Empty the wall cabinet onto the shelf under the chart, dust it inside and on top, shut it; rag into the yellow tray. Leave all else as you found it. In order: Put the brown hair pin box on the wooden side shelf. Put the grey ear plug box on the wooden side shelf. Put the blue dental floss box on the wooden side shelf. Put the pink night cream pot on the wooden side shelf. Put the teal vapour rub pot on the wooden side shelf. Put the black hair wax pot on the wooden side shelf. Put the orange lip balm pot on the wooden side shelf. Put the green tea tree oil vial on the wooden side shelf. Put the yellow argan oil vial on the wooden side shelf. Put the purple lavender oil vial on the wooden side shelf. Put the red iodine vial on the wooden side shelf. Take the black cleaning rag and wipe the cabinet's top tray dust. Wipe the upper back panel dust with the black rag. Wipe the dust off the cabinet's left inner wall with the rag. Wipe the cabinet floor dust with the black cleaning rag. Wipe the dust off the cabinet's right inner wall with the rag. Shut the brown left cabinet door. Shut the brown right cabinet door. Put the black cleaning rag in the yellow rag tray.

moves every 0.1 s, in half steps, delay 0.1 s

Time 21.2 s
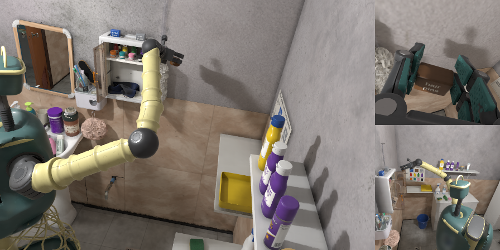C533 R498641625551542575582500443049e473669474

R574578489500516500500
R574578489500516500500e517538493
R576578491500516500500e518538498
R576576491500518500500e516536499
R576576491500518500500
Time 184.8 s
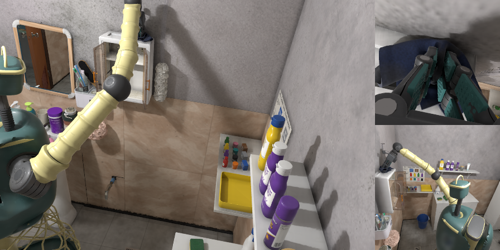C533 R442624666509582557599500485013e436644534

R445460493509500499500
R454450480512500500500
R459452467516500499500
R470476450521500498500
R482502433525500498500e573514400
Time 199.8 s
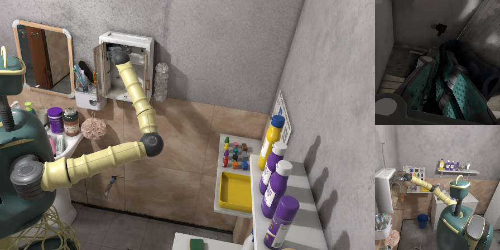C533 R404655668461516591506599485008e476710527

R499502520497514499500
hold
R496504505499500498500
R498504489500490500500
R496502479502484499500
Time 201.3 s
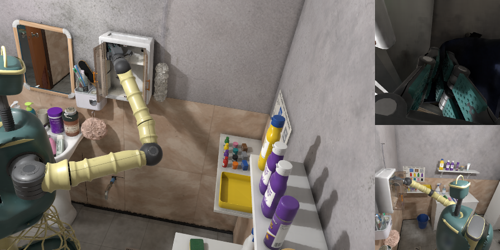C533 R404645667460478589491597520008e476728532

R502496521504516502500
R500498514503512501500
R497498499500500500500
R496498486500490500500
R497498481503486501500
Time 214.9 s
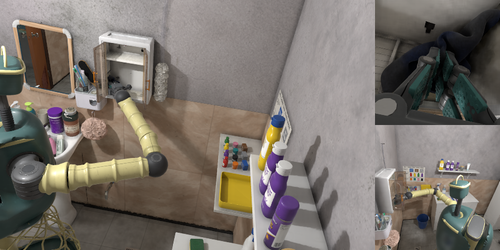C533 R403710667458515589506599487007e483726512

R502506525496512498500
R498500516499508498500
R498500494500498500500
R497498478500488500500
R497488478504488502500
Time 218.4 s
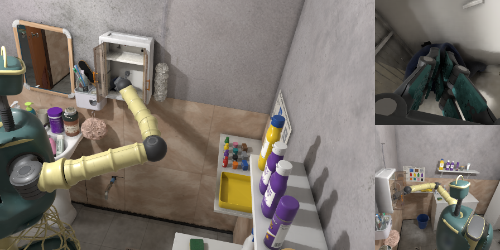C533 R414705669473536589578562498007e480701510

R501498502503488465500
R503500501503490465500
R501498502505490463500
R498498501503488465500
R498498501501490466500
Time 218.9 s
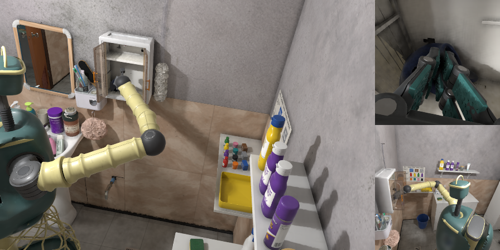C533 R414704669477542588594533509007e478694510

R500498500502492470500
R498498501502492474500
R498500501503494479500
R501506502502494482500
R500520500501496487500
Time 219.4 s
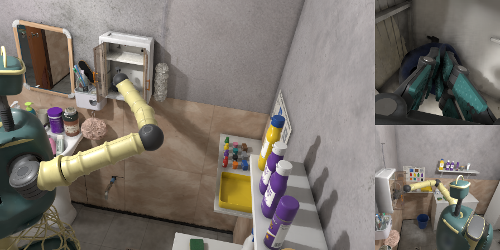C533 R414704669482546587598507517007e476688511

R500530500500498493500
R500530500499498496500e507520503
R500526500e507520503
R498516501e503510501
Re500502500
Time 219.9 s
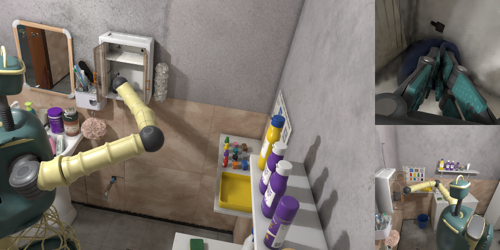C533 R415710669482547587598500520007e477690511

hold
hold
R496492501503498501500
R489478498507496503500
R486472497508498509500
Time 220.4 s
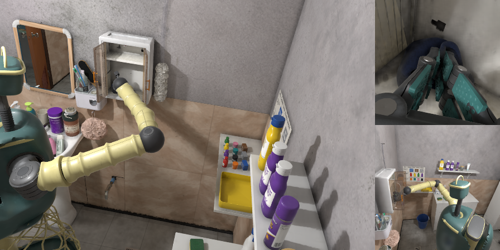C533 R414710669482546587598500520007e477691511

R488472496507500514500
R493482497502502518500
R498494501499504520500
R499500503497506524500
R498502501495508529500
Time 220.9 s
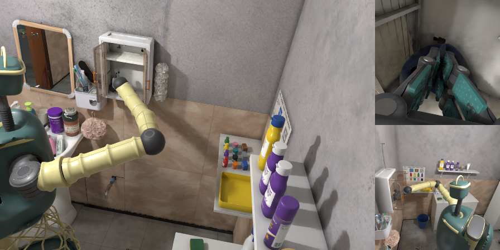C533 R412705668477540589597513519007e478693510

R498502501496510534500
R500504500495510537500
R500504500496510538500
R498504501495510537500
R498504501494510538500
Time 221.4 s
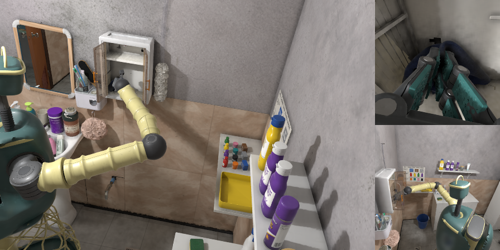C533 R412706668473535590590543510007e480701510

R498502501494510538500
R498502501495510537500e506540506
R499502503495510537500
R499504503495510537500
R498504501495510537500
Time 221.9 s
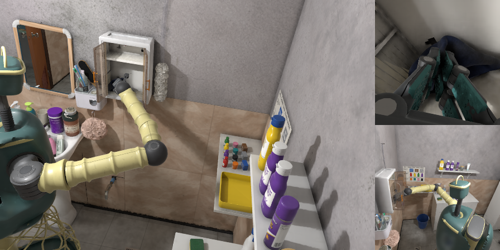C533 R412706669470530591570572499007e482710511

R498502501495510537500
R500504500494512538500
R500502500494512538500
R498502501494510535500
R498504501494510535500
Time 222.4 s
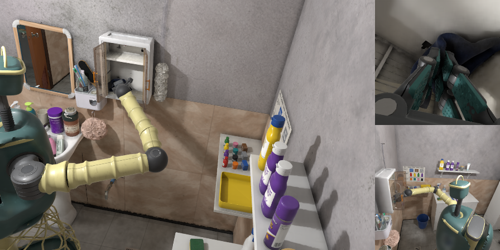C533 R412707669470524592540591489007e483721512

R499504503495510537500
R494508506496508534500
R488516510495504529500
R478520517498498518500
R472522519500494507500e490530525
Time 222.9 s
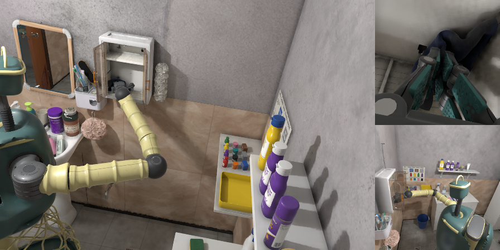C533 R411709670470520593509598482006e482734515

R470516513
R474506508
R483500504
hold
hold
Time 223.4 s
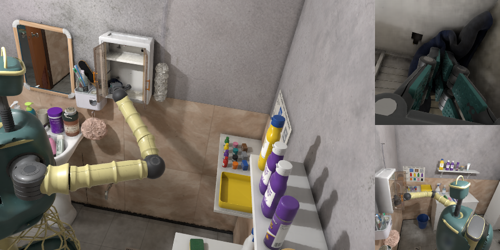C533 R404712673467518593506598483006e480738520

hold
R496502493498496501500
R493502483498490501500
R494498473500486500500
R495492470503486501500
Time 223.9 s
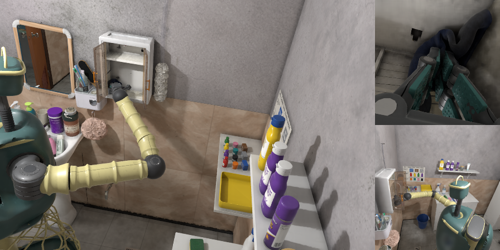C533 R404713671464519592507598483006e481737518

R494476480508490504500
R497456492514494507500
R497444499518498510500
R499444503521500510500
R499462513514506507500
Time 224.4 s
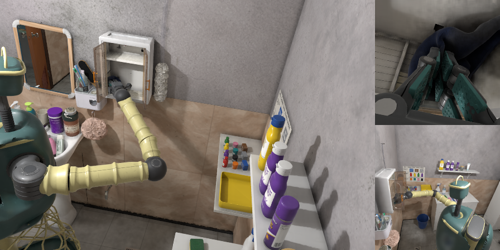C533 R403704667457508590504600493006e482737515

R501482523508512504500
R503498529504514502500
R503508527498512501500
R502530518491508497500
R500550507483504492500
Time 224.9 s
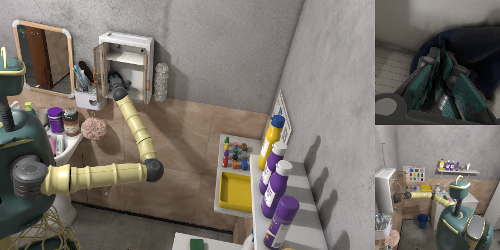C533 R404700672465502594500600498006e479746522

R500558500478502493500
R498550497481498493500
R497532488487492494500
R496514476493488497500
R496506476497490499500
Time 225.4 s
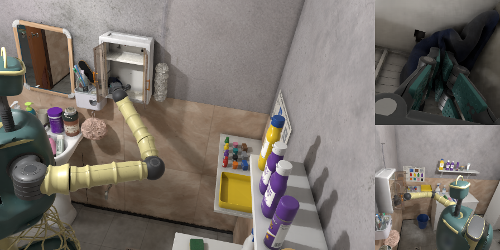C533 R404712672465517592507598484006e480739520

R497500488498494501500
R498500508498502501500
R502498525499510498500
R502488525503512501500
R499474517509508503500
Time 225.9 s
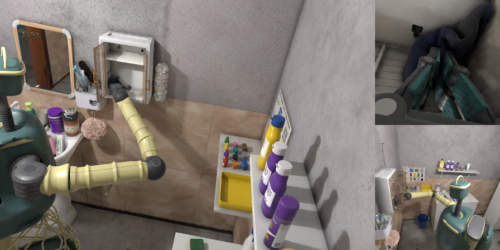C533 R404712671464518591507598483006e481738519

R500454507516504506500
R501442502520502508500
R499448496519498507500
R496464491515494505500
R495484477508488504500
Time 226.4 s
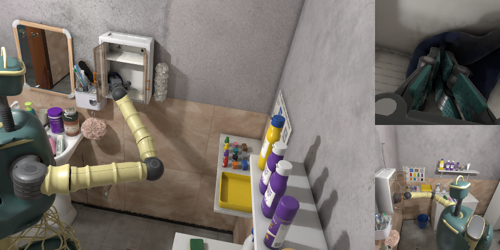C533 R404701673466504594501600496006e479743522

R494498468501484502500
R495514474496488498500
R497530488489494495500
R499550498483498492500e508472487
R498560501479500490500e503474493
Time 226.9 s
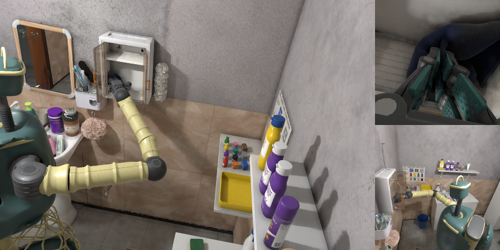C533 R403702667458505590502600496006e482735514

R497548507483502492500
R500528514489506495500
R502512525493510497500
R501504528496512498500
R499500510499506498500
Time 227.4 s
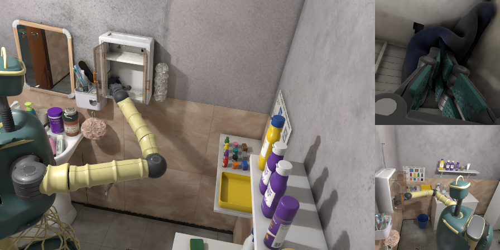C533 R403713670462518591507598483006e482732516

R499500491500496500500
R500500478498490501500
R505494475
R522484486499504498500
R538474499498514497500
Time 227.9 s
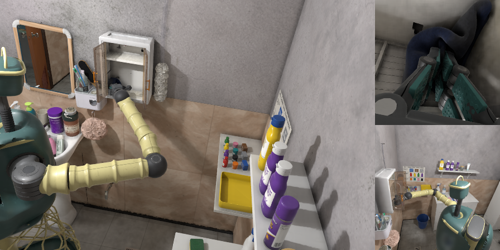C533 R404712668461519590507598483006e483730514

R545470506500516488500
R540470507500512478500
R524482503501504473500
R508492502502496470500
R501498502503490465500
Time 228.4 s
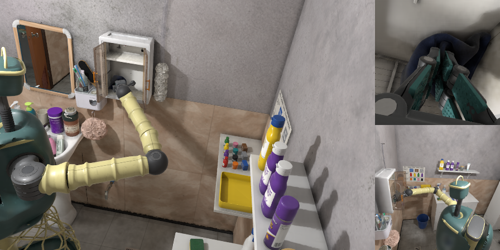C533 R414706668472523593519597482006e483722511

R501498502503488465500
R498498501503488465500
R498498501503490465500
R498498501503490465500
R500500500502488463500
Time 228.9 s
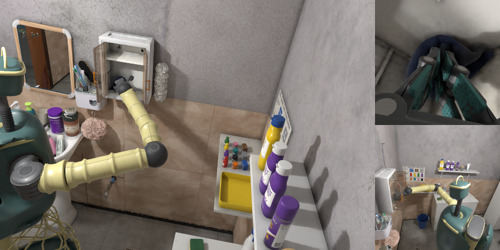C533 R414705668472529591551585488006e482709509

R500498500503488465500
R498498501503488465500
R499498503504488462500
R499498503504488462500
R500498500503490465500
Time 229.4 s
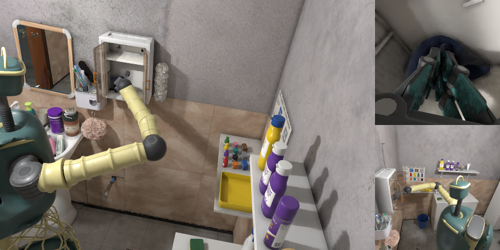C533 R414705669473536589578563498006e480700509

R500498500503490465500
R501496502505488463500
R501498502503488465500
R501500502503488465500
R498498501503490465500
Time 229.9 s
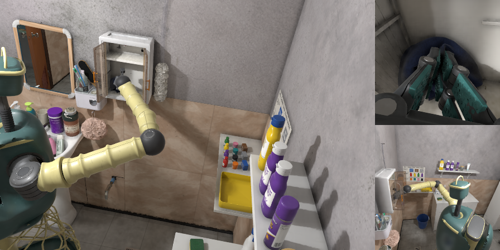C533 R415704669477542588594533509006e477693510

R498498501502492470500
R498498501502492477500
R500502500503492479500
R500508500502494482500
R498518501500496486500
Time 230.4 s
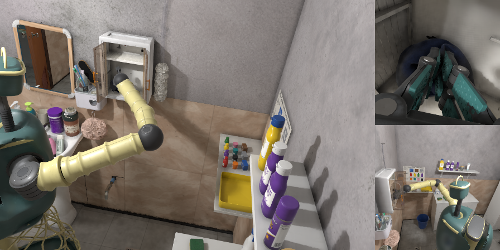C533 R415704669481546587598508518006e476688510

R498528501501498490500
R500530500
R502526499
R500516500e507514503
hold
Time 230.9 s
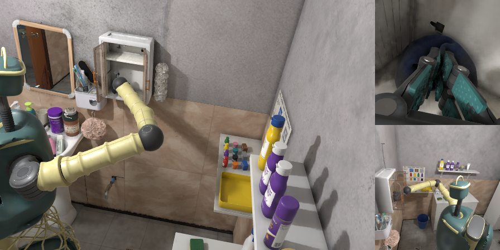C533 R415710669483547587598500519006e476689511

hold
hold
hold
R489504505499494498500
R479504509499488498500
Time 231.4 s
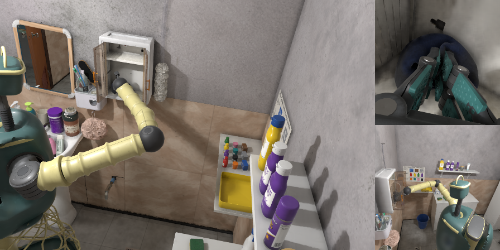C533 R414711669482546587598500520006e477690511

R464504514500482500500
R453504516500476500500
R458504509500478500500
R467504498500484500500
R482502480500494500500
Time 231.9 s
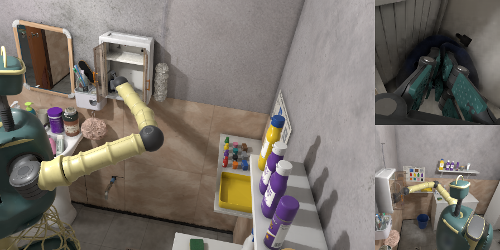C533 R405711671468546583593500536006e476693516

R496502469498502501500
R516502473498514501500
R535504484497524499500
R548502490497530499500
R556502490500536500500e498480479
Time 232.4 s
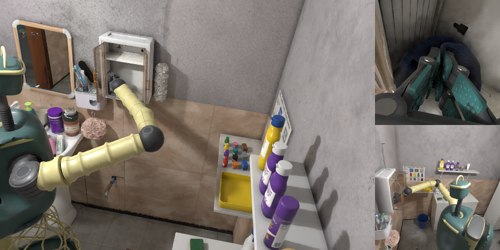C533 R409711666478547586597500525006e477689510

R562502488500540500500e501490483
R562502488499540498500e500492488
R561502491499540498500
R561502494500542500500
R561502494498540501500
